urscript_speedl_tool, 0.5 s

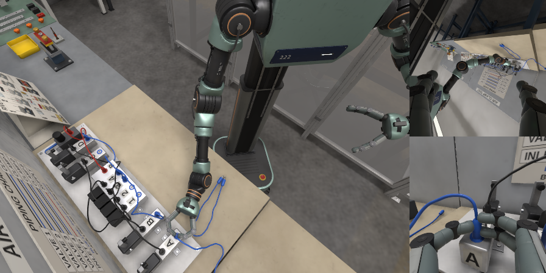R -88 883 96, -39 6 -92, -92 -6 39, 5, tips 0 -14 128, 12 8 131, -12 10 130. L 541 649 423, -93 34 12, 2 36 -93, 126, tips 0 75 145, 12 -74 147, -12 -74 147. Base. Camera 1780, 2 86 51, 100 -2 0

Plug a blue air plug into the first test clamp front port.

speedl(in_tool([0.005, 0.000, -0.003, 0.00, 0.00, 0.00]), a=5) # right
rq_move(255) # right
set_thumb([0.000, 0.000, 0.000]) # right
set_index([0.000, 0.000, 0.000]) # right
set_middle([0.000, 0.000, 0.000]) # right
speedl(in_tool([0.000, 0.001, 0.000, 0.00, 0.00, 0.00]), a=5) # left
rq_move(0) # left
set_thumb([0.000, 0.000, 0.000]) # left
set_index([0.000, 0.000, 0.000]) # left
set_middle([0.000, 0.000, 0.000]) # left
set_base([0.000, 0.000, 0.000])
